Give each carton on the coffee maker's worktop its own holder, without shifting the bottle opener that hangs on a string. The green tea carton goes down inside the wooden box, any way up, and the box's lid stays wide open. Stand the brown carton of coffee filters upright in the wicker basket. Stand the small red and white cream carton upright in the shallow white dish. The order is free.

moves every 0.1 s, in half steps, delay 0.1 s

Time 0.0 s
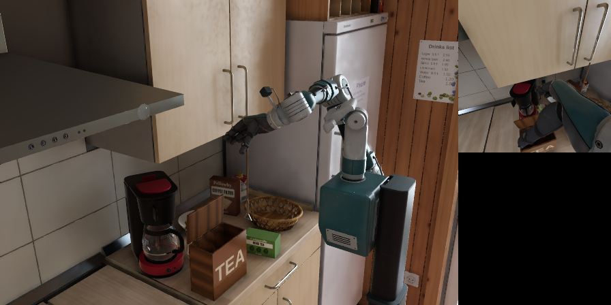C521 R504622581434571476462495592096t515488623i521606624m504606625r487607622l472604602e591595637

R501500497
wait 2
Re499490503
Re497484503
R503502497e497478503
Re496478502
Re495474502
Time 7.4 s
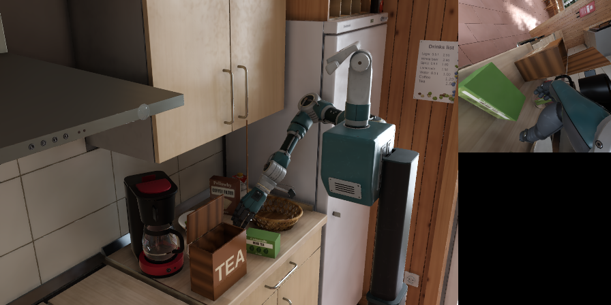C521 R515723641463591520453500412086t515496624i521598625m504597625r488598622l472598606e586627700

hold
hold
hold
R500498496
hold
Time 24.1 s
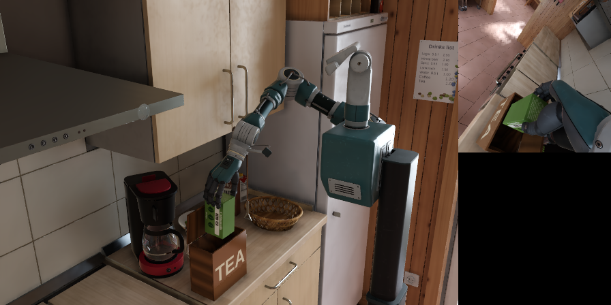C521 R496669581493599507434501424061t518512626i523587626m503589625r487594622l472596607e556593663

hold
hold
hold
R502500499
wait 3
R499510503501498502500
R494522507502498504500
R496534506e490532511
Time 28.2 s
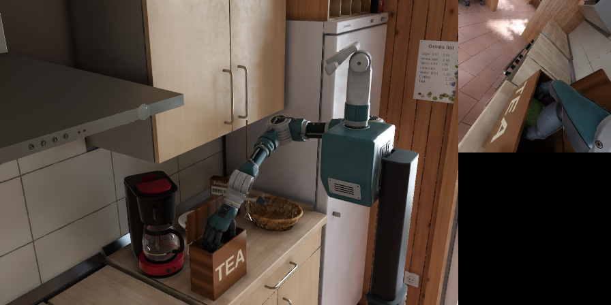C521 R493710584496600504435501424078t516501625i522593626m504594625r487595622l473595607e550637669

R522420501500494500500i499501500
R542426510500488500500
R559440533500484500500e536450547
R568452555503482501500
R565460567502484504500
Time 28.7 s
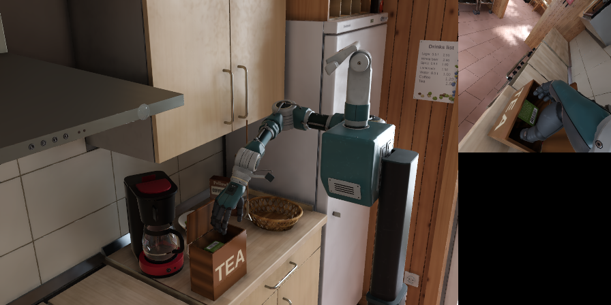C521 R504693591495600504443501418080t515500624i521594626m504594625r487595622l473595607e558624679

R559466568502488504500
R547470562502490504500
R538476555502494504500
R528480544502496504500
R524486533502496504500e542486525
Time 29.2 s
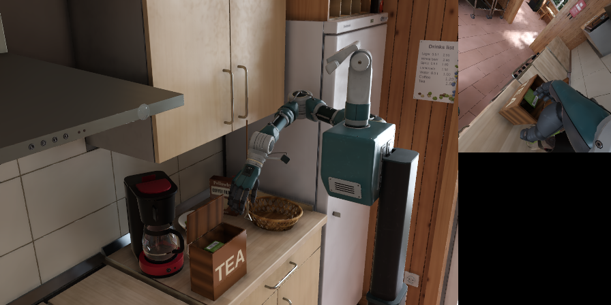C521 R516685607489599505450499413080t515499624i521594626m504594625r487595622l473595607e574620693

R514492516e524490514
hold
hold
hold
R501500497
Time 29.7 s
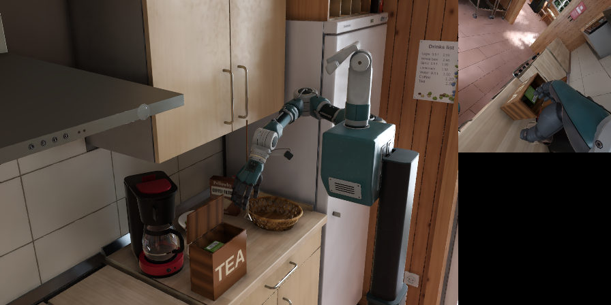C521 R517684609489599505451499413080t515499624i521594626m504594625r487595622l473595607e577618695

hold
Re505520506
Re507560510
hold
R501502497
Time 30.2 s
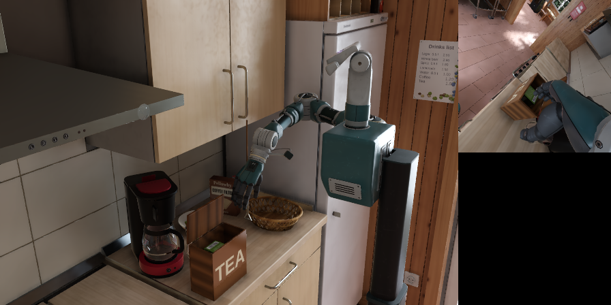C521 R517684609489599505451499413080t515499624i521594626m504594625r487595622l473595607e578626696

hold
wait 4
R501500497
hold
R501500497502500499500
Re511642495
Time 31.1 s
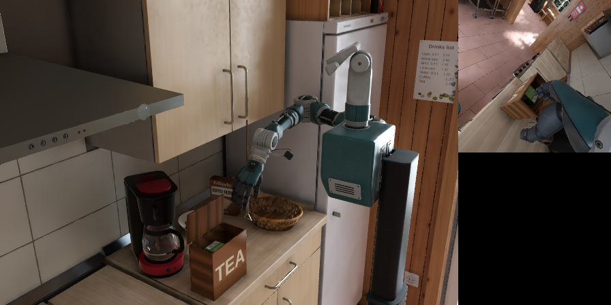C521 R517684609489599505451499413080t515499624i521594626m504594625r487595622l473595607e578626696

R500500496e514758463
Re518810409
R500504504e513792343
Re506760283
R503506501501504497500e502656333
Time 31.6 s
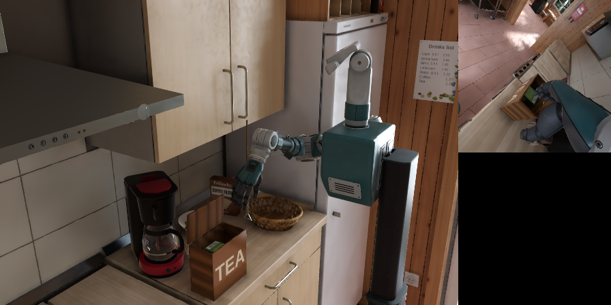C521 R516684609488599505452498412080t515499624i521594626m504594625r487595622l473595607e579686670

hold
hold
R502500504
hold
R507498506501500502500t500504500i500497499m500496500r500496500l500497501
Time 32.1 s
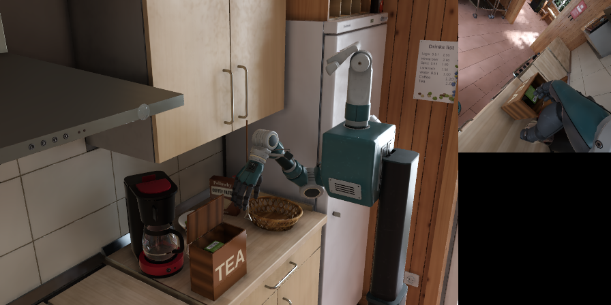C521 R517684610489599505451499413080t515499624i521594626m504594625r487595622l473595607e579693661

R517496523498500505500e529492540
R528492549495502509500t500501500i501500500m500499500e551490560
R535490570494502511500t500508500i500497500m500497500
R546492583496504515500t500501500i500498500m500499500
R551494591497504517500
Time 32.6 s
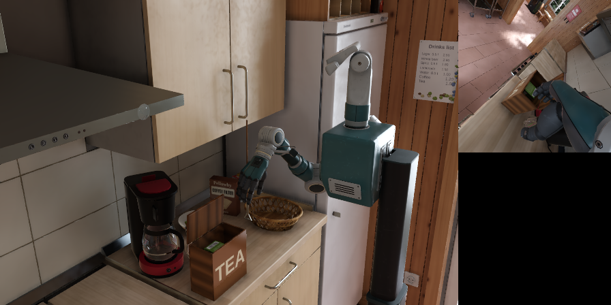C521 R522683621482598502450493414070t515506624i521591625m504590625r487591622l473589609e594692673

R557500593497506519500e623510535
R557508593498506521500e634508521
R557516593503508523500e643504511
R554524592506510524500e644498499
R549534590508510523500e639498484
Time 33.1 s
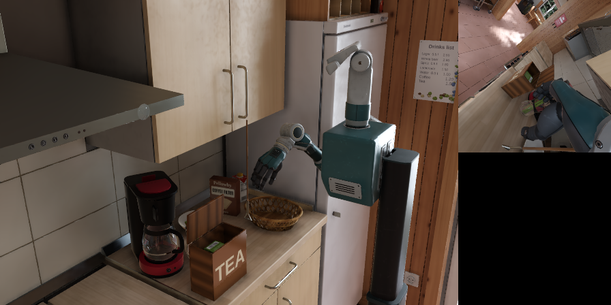C521 R536684646464593503447482417071t515504624i521590625m504590625r487591622l473589609e629694678

R543542591512510521500e627496470
R525550590514508522500
R504556588516506521500
R481560585517502519500
R461558581520500515500
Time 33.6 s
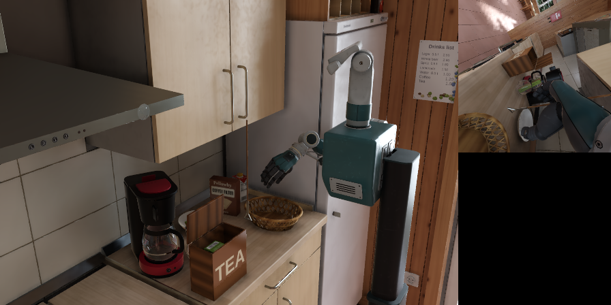C521 R542696670447583515446480419071t515504624i521590625m504590625r487591622l473589609e650694670

R445552577521496513500
R438544576522494510500e446512511
R436536572520492506500
R437528570519490503500
R444518566518490501500
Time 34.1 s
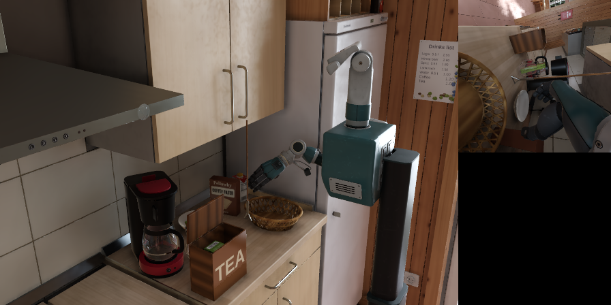C521 R527708691438574525451489413071t515504624i521590625m504590625r487591622l473589609e636696674

R453510561515490500500
R464502551513492499500
R473498543510492498500
R484496529
hold
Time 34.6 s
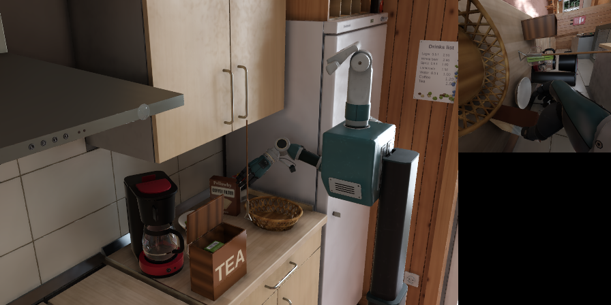C521 R516710706437572528459500409071t515504624i521590625m504590625r487591622l473589609e624692681

R500498500502500499500
hold
hold
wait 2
R498498496
hold
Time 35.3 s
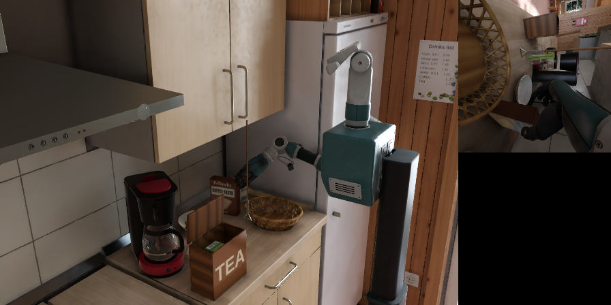C521 R516709707437572529459500409071t515504624i521590625m504590625r487591622l473589609e624691681

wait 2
R488506499t500502500i500498500m500499500r500497500l499501500
R475514502t500507500i500496500m500498500
R463522510t500502500i500498500m500499500
R460526513t500506500i500496500m500498500
R463526514t500498500i500500501
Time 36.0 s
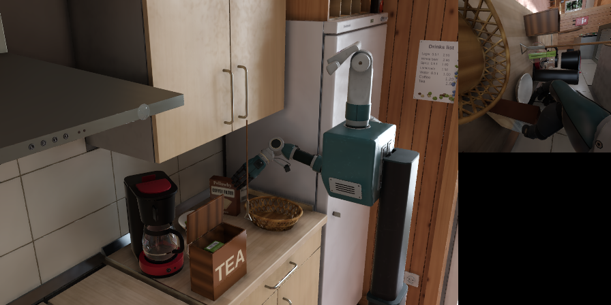C521 R510713709437572529459500409065t515508624i521587625m504589625r487588622l472590609e616691681

R467524510i500501500
R475518509
R483512505
R490506502
R497500497
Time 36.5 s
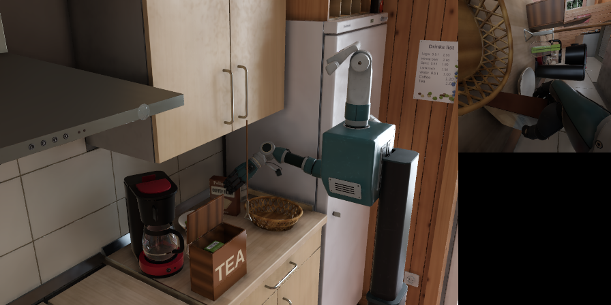C521 R503718712437572529459500409066t515506624i521587625m504587625r487588622l472590609e610691681

hold
hold
hold
hold
Rt500505500i500494500m500495500r500495500l500496500
hold
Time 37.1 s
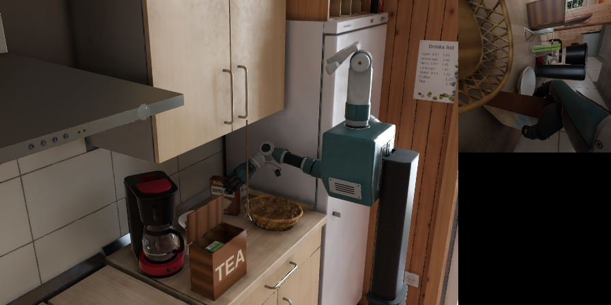C521 R503718712437572529459500409064t515507624i521586625m504586625r487587622l472589609e610691681

Rt500505500i500494500m500495500r500495500l500496500
Rt500504500i500495500m500495500r500495500l500495500
Rt500504500i500495500m500495500r500495500l500495500
Rt500504500i500495500m500495500r500495500l500495500
Rt500504500i500495500m500495500r500495500l500495500
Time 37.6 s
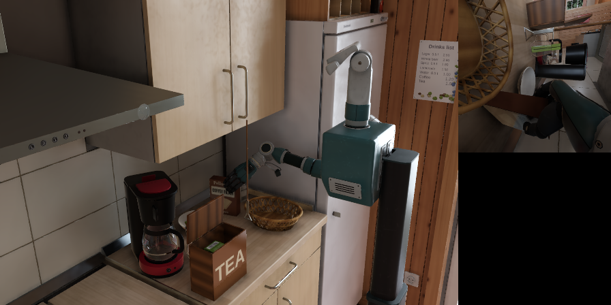C521 R503718712437572529459500409047t515515624i521576625m504577625r487578622l472580609e610691681

Rt500504500i500495500m500495500r500494500l500495500
Rt500504500i500496500m500495500r500494500l500495500
Rt500499500i500501500m500495500r500494500l500495500
Rt500504500i500499500m499500500r500499500l500495500
Rt501514498i500494499m500499499r500498499l500497500
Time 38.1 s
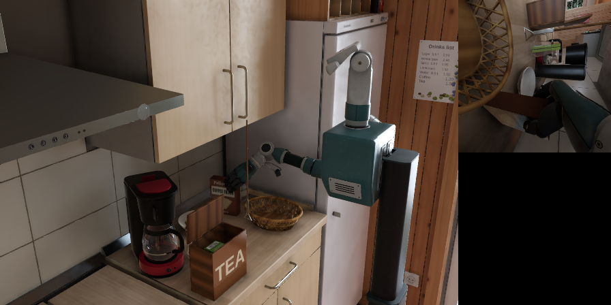C521 R503718712437572529459500409043t515515625i521573625m504573625r487572622l472572609e610691681

Rt501523496i500490498m500498499r500497499
Rt501523495i500490498m501495499l500499500
R497492493500502500500t501523495i500488498m500494499r501497499
R490480483500504500500l500498500
R483466471501508502500m500494498
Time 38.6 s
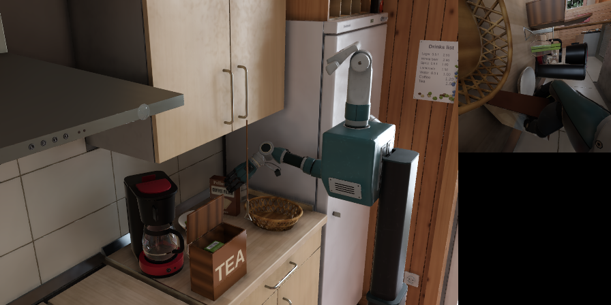C521 R501716710438572530457500410040t516518624i521573625m504573625r488572622l472571609e609691681

R475454459502512504500l501498500
R477444444500516504500
R485434432499522507500
R508430429500524509500e523524477
R540432436498524510500
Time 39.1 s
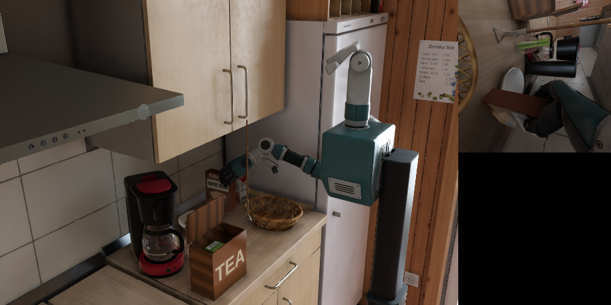C521 R498703698440570539444498417040t516518624i521573625m504573625r488572622l473571609e612694677

R568440452497522508500
R588456472497518503500
R597474483500512500500t499523495
R604488489500508496500e591498492
R606498488501508493500e595494486
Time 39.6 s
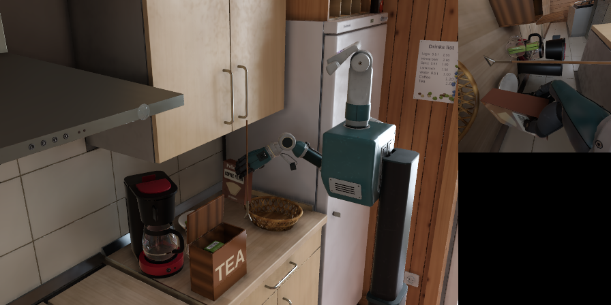C521 R521693691444569547433495426040t516518624i521573625m504573625r488572622l473571609e632697674

R605504486501508493500e598490480
R599510482501510493500e599488471
R593518478499514494500e593492458
R578528474499518494500e580500444
R557540470500520496500t498523495e559512432
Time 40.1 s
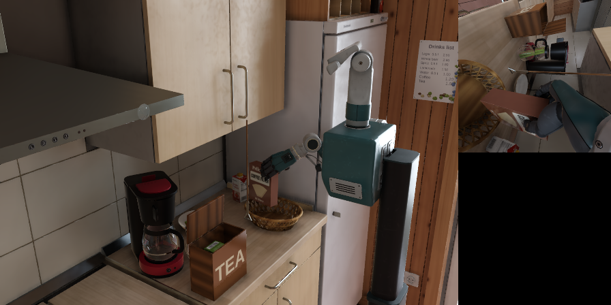C521 R546696687454572552425499434040t516518624i521573625m504573625r488572622l473571609e656695664

R535546471501520497500
R520546476502518499500
R511532484502514499500
R503516492
hold
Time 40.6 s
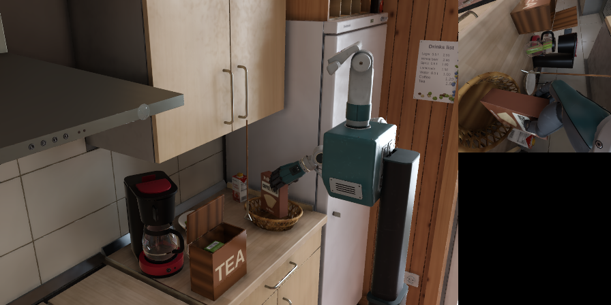C521 R551705682462572558416500445040t516518624i521572625m504573625r488572622l472571609e661699651

hold
hold
R500518496
R502536495504500500500
R502544495507500501500
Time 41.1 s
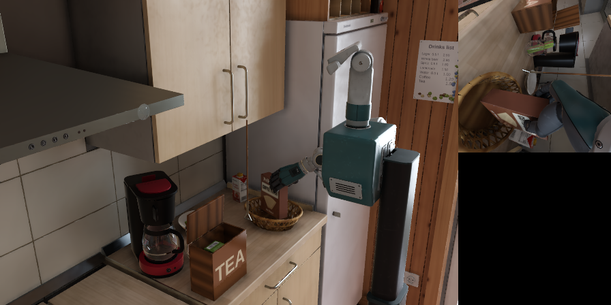C521 R551709682462571559416501445040t516518624i521572625m504573625r488572622l472571609e662700649

R502540495
R500532496504500500500e510502478
R500524496e505502482
R500512496503500501500
R501504497
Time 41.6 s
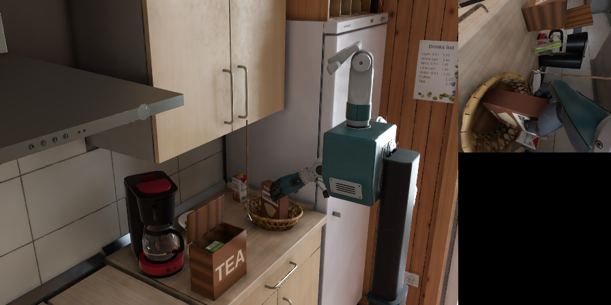C521 R551717682462569561416502445040t516518624i521572625m504573625r488572622l472571609e664700644

hold
hold
Rt498517497i499491498m501496499r500499500l501499500
Rt499506499i500497499m500498499
R499498498t500499500i500501500m500501500r500501500l500501500
Rt500499500i500501500r500501500
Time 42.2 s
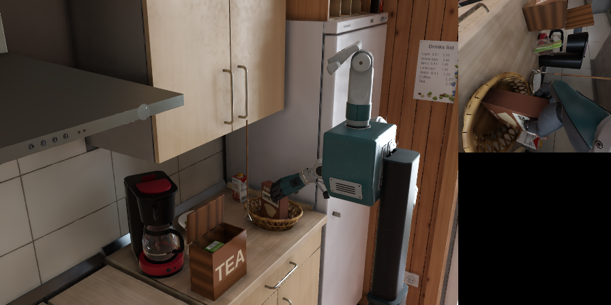C521 R551717682461569561416502445042t516516625i521573625m504573625r488573622l473571609e664700644

Rt500499500i500502500m500502500r500502500l500503500
Rt500498500i500502500m500503500r500503500l500503500
Rt500495500i500506500m500506500r500507500l500508500
Rt499491500i500511500m500511500r500512500l500515500
Rt499487500i500515500m500514500r500515500l500518498
Rt499485500i500517500m500517500r500517500l500516496
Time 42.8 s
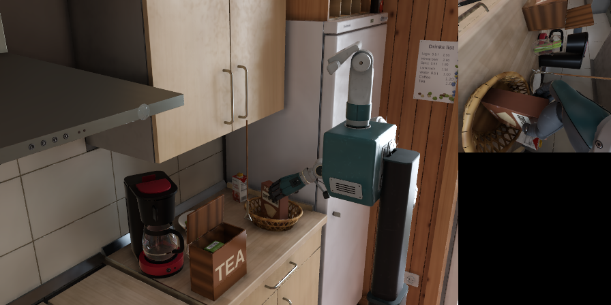C521 R551717682461569561416502445064t515506625i521586626m504586625r488586622l472588609e664700644

Rt500488500i500513500m500513500r500513500l500511496
Rm500508500
hold
hold
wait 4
R498494496
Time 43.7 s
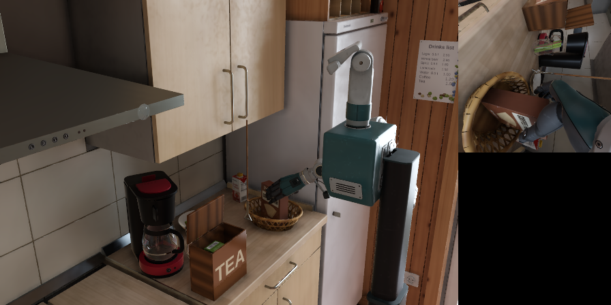C521 R552717682461569561416502445090t515494625i521599625m504599625r488599622l472598606e664700644

R500476496
R499454498
R488440516494508501500
R474436536487518499500
R470442551479528498500e418524543
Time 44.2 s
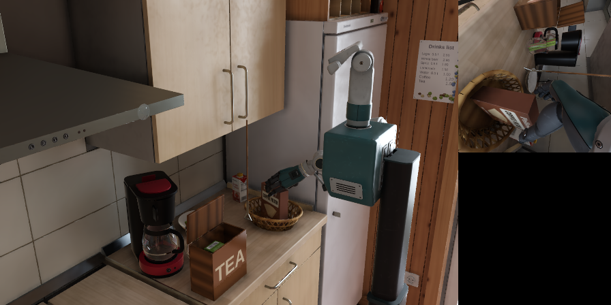C521 R550706686465571561413500450090t515494625i521599625m504599625r488599622l472598606e657701650

R475452557479532496500e416520542
R481462561479534498500
R486468563483536497500
R489476564485536496500
R488480567488538497500
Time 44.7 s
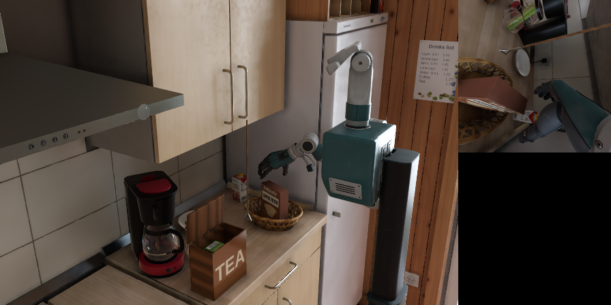C521 R545697702485582555402496479090t515494625i521599625m504599625r488599622l472598606e637704661

R484486568488538499500
R480492568490540498500
R474502570493540499500
R468508571494540501500e430494514
R456516574495538502500e425492509
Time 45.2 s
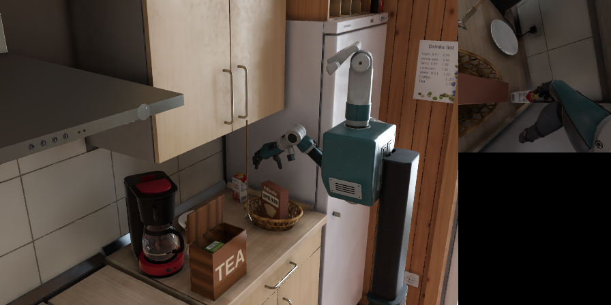C521 R540697721504587548401497515090t515494625i521599625m504599625r488599622l472598606e620702667

R445522573496538502500
R430530568498538501500
R416534562500538500500
R406532549502536499500
R404528534502530499500
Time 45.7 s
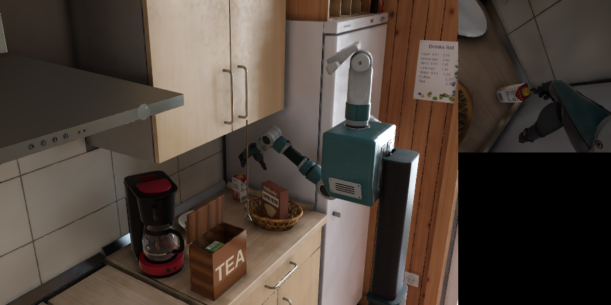C521 R522704739520589541412498547090t515494625i521599625m504599625r488599622l472598606e597696669

R413528517502524499500e423456510
R426532507501520497500e447456519
R447536499503516497500e465462520
R465534496501512497500e476472515
R482520495502506499500e486484508
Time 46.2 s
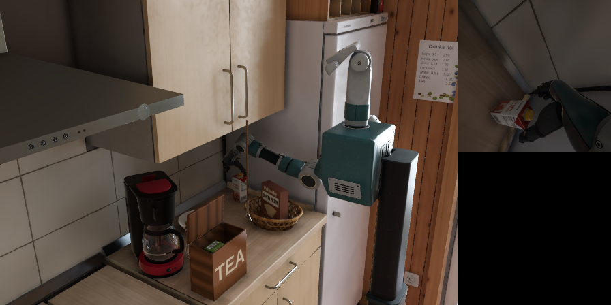C521 R505713741530588536422501562090t515494625i521599625m504599625r488599622l472598606e583686673

R493506494
hold
hold
R503512503t500501500i500497500m500497500r500498500l500499500
R508528508500498500500i500499500m500499500r500497500
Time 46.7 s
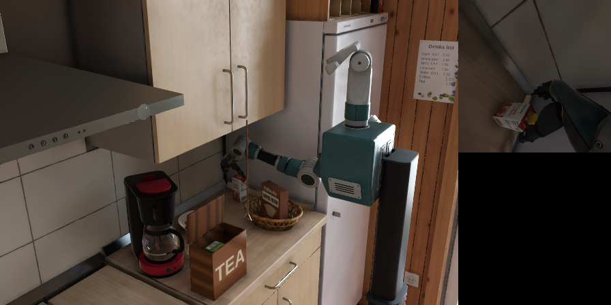C521 R505714741530588537422500563089t515495625i521598626m504598625r488599622l472597606e583686673

R515540513t500506501i500497501m500498500
R519544513t500502500i500499500
R518544512t500502500i500498500
R516538511t500498499i500501499m500499500
R512528508t500501500i500501500m500499500
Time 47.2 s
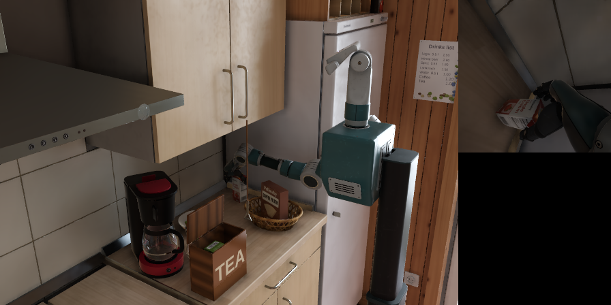C521 R508726745529588537422500562083t515498625i521595626m504596625r488596622l473594607e586688673

R511520504t500506501i500498501m500497500
R506510499t500500499i500499500m500499500
R504502498t500498499m500501500
Ri500501499
Rm500501500
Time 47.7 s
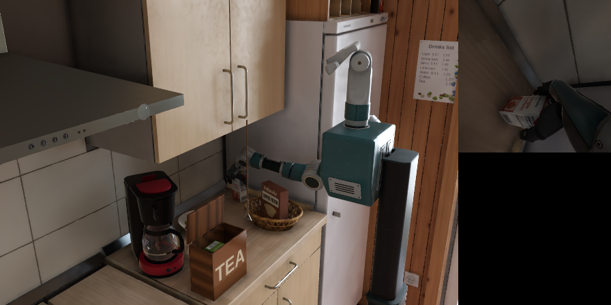C521 R510729746529588537422500562083t515498624i521595625m504596625r488596622l473594607e587689673

hold
hold
hold
R500496496
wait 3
Rt500506500i500494500m500495500r500496500l499494502
hold
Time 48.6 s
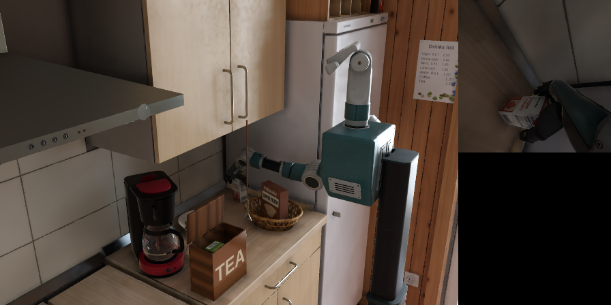C521 R510728746529588537422500562081t515499624i521594625m504595625r488595622l473592608e587689673

Rt500506500i500494500m500495500r500496500l499494501
Rt500506500i500494500m500495500r500496500l500500499
Rt500506500i500494500m500495500r500496500l500502499
Rt500505500i500494500m500495500r500496500l499503498
Rt500505500i500494500m500495500r500496500l499503498
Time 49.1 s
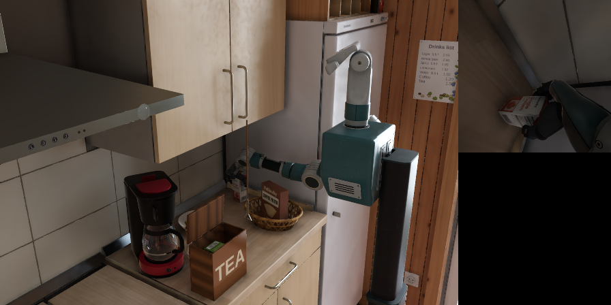C521 R510728746529588537422500562062t515509624i521584625m504586625r488589622l474583611e587689673

Rt500505500i500495500m500495500r500496500l499503498
Rt500505500i500500501m500495500r500496500l499508498
Rt500505500i500501500m500495500r500495500
Rt500499500m500495500r500495500
Rt500503500i500498500m500499500r500493500
